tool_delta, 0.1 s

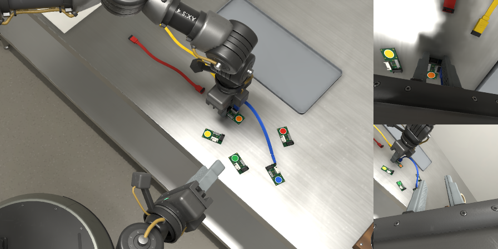R 46 910 341, 57 30 76, 53 -85 -6, 34. L 102 1167 604, 1 100 1, 66 -1 75, 24. Camera 1980, 0 90 43, 100 0 0

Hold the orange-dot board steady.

R500500500 L504501494500500500495
